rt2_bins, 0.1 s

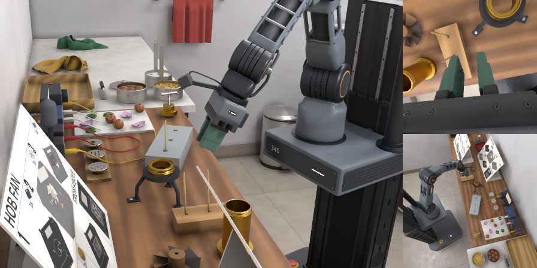R 552 137 169, 41 -16 -90, -39 -92 -2, 22. Base. Camera 1089 912 576, -52 -77 -38, -84 55 3

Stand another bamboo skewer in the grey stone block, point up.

0 131 139 123 128 128 128 196 128 128 128
